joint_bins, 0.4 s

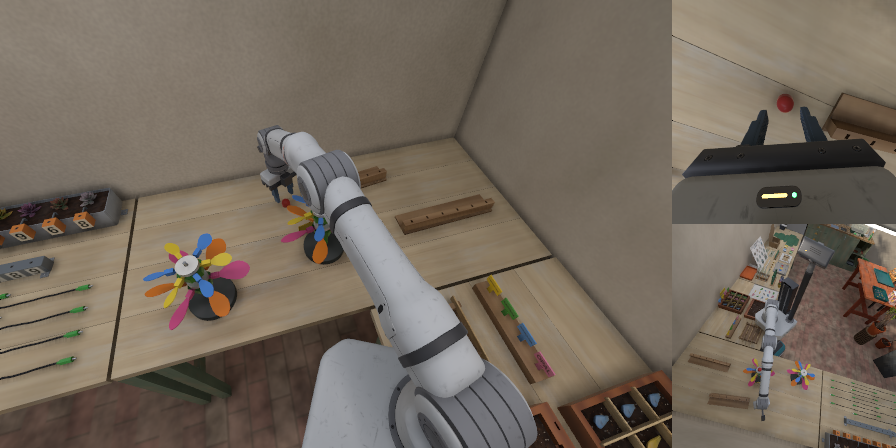R joints -40 74 44 0 62 -16, 627 474 56, -1 0 -100, 83 -56 0, 46. Torso joints 598. Base. Head 11 53. Camera -4 165 801, 59 12 -80, 20 -98 0

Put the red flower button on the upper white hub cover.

128 139 120 128 125 128 107 128 128 128 128 128 128
